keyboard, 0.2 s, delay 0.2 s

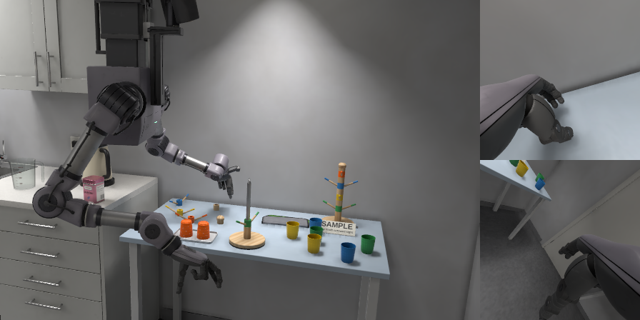R -104 653 1166, 16 97 -17, 98 -13 17, 96, tips 15 -12 123, 26 105 124, 5 106 125, -11 40 66, -27 37 59. L -30 666 2138, 20 98 -2, 1 -2 -100, 48, tips 15 -15 125, 23 -78 126, 5 -78 125, -11 -40 66, -27 -37 60. Base. Camera 1568, 1 22 98, 100 -3 0

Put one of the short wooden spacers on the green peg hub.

L> a30 f5 w6 q2 l5 x1
